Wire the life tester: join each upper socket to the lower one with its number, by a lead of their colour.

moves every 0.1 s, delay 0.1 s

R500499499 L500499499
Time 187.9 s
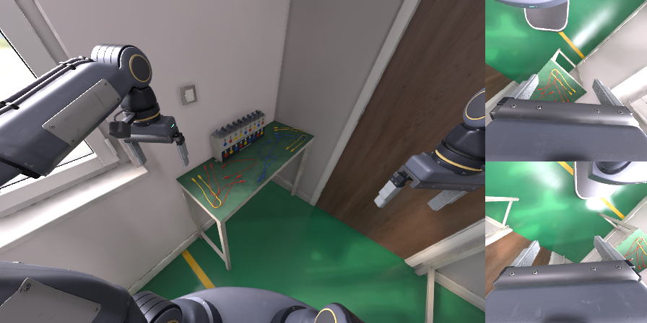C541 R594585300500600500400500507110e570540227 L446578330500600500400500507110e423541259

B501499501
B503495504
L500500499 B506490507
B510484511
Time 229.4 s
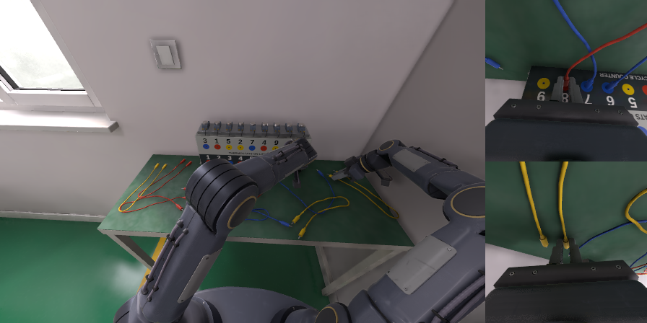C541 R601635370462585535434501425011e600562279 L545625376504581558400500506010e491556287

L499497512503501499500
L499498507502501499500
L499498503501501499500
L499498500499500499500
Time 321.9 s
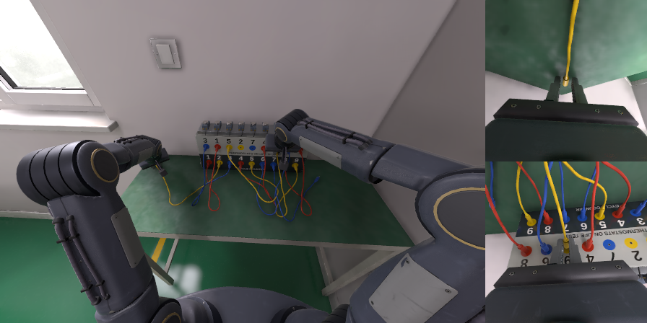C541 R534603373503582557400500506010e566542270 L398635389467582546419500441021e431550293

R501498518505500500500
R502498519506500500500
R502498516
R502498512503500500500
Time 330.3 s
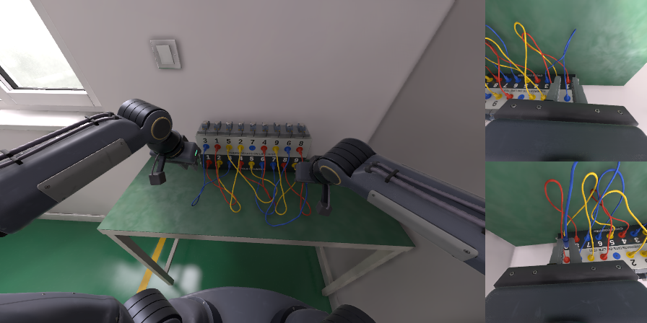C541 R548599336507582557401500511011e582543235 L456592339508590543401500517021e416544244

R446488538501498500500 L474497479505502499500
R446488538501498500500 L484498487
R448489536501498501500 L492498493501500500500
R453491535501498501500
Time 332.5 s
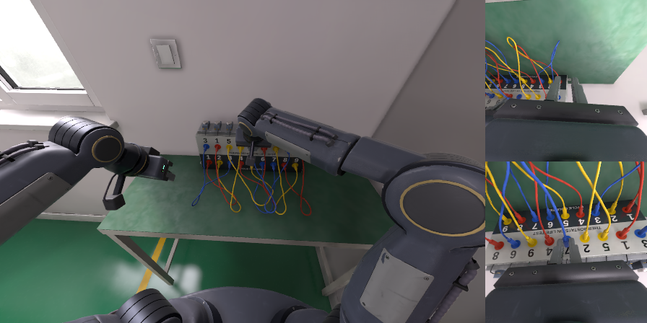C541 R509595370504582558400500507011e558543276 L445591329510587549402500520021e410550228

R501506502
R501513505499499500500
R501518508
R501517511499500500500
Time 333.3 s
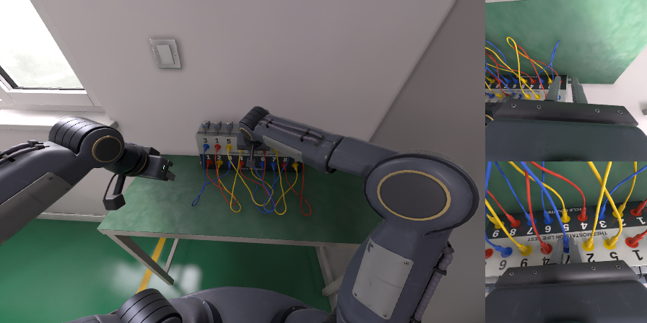C541 R510603376503582557400500506011e556545281 L445591329510587549402500520021e410550228

R502499519505500500500
R502498518505500500500
R503498518505500500500
R503499513503500500500
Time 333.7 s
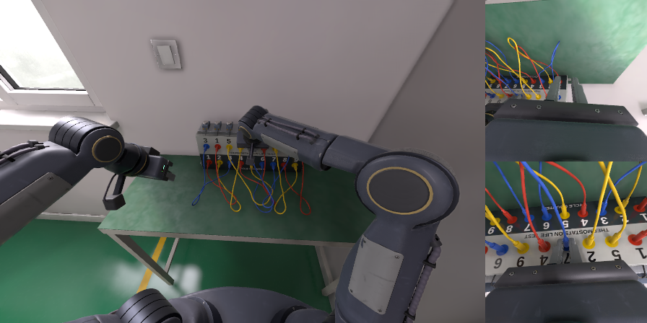C541 R510603380504582558400500506011e555546285 L445590329510586549402500520021e410550229

R502499507501500500500
R502500502500500501500
R501500499499500501500
hold
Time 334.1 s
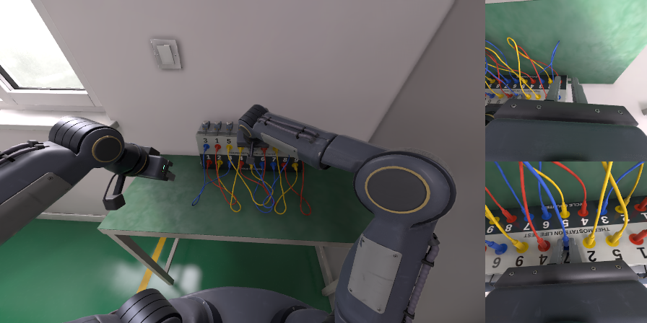C541 R510603379503582557400500506011e555546284 L445591329510587549402500520021e410550229

hold
hold
R501500500500500500511
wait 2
R501500499
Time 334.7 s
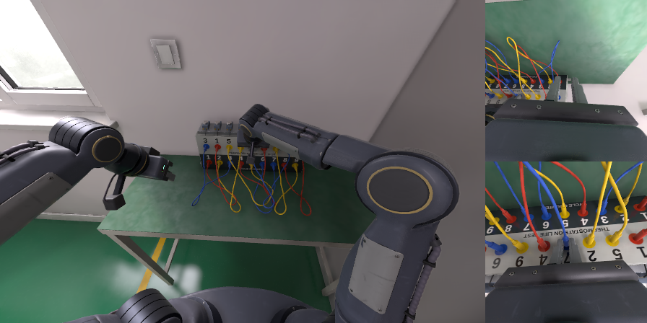C541 R510603379503582557400500506013e555546284 L445591329510587549402500520021e410550229

hold
hold
R501498498
R501496497
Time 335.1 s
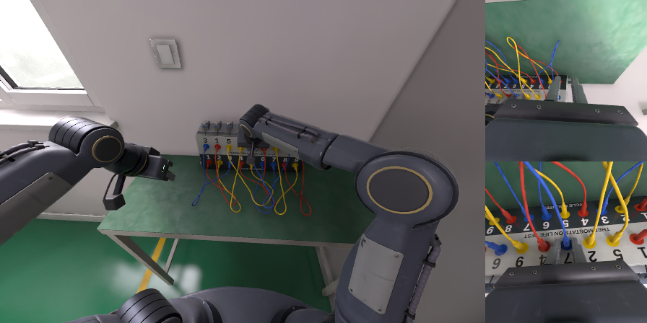C541 R510603379503582557400500506022e555546284 L445591329510587549402500520021e410550228

R500491493 L501499499
R500484488
R502480477
R505480464
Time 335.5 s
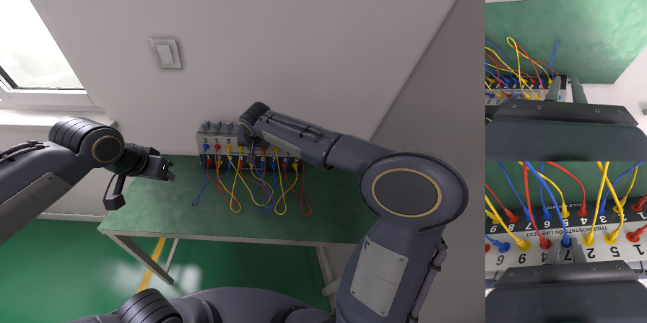C541 R510600377503582556400500506022e556545282 L445591329510587549402500520021e410550228

R508482451
R511486443
R512489441
R512490443
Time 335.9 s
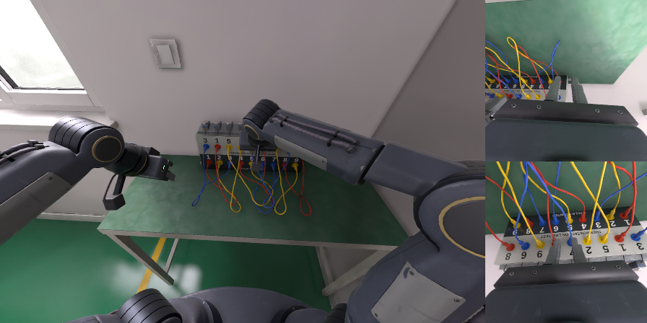C541 R513593359503582557400500506022e564540267 L445591329510587549402500520021e410550228

R510491451500501500500
R508493460
R505496473
R503498486
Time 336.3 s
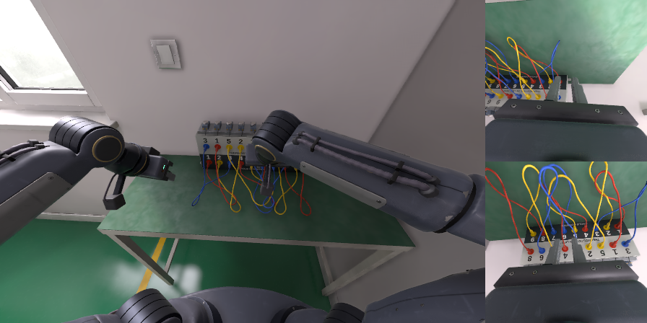C541 R517589339503582557400499506022e573539253 L445590329510587549402500520021e410550229

R502499494
R501499497
hold
hold
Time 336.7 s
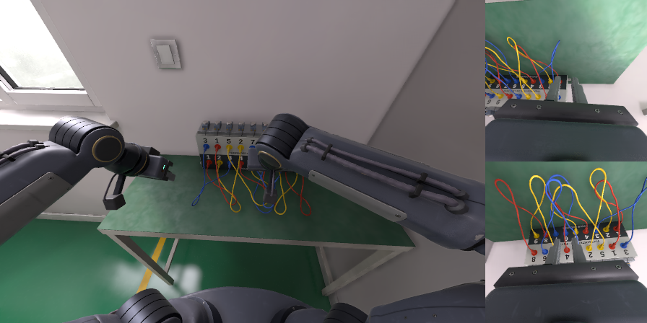C541 R517589335503582557400499506022e574540250 L445591329510587549402500520021e410550229

hold
hold
hold
R500500501
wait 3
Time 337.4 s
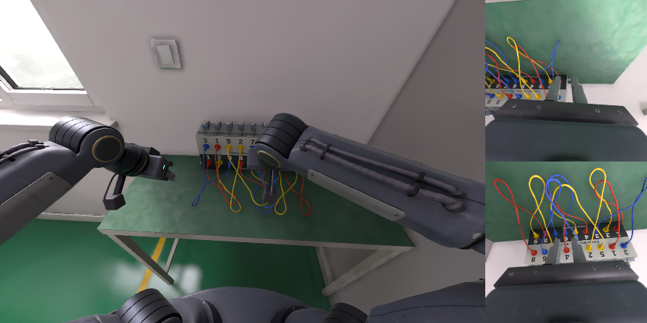C541 R517589335503582557400500506022e574540250 L445591329510587549402500520021e410550229

hold
hold
hold
hold
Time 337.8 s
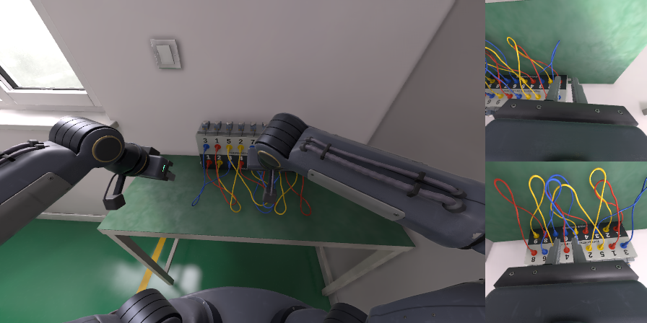C541 R517589335503582557400499506022e574540250 L445591329510587549402500520021e410550229

hold
hold
hold
hold
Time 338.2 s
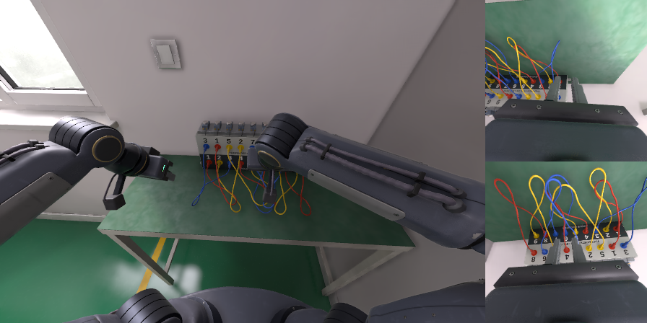C541 R517589335503582557400499506022e574540250 L445591329510587549402500520021e410550229

done
